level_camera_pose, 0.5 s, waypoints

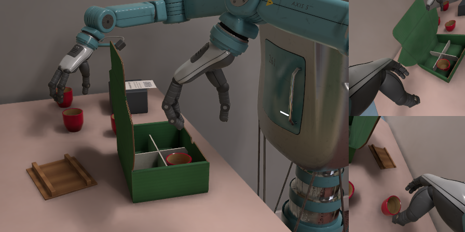R -283 417 1133, -12 99 3, -61 -5 -79, 75, tips 15 1 124, 21 91 126, 4 92 126. L 48 306 714, 14 99 -1, 99 -14 -5, 63, tips 15 -8 124, 21 -86 125, 4 -86 125. Base. Camera 525, 0 39 92, 100 0 0
R429604533488599503439495421075t500500500i500500500m500500500 L512577429514599499599486495063t500500500i500500500m500500500 B500500500

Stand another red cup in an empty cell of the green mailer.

R428620534486599504440495421075
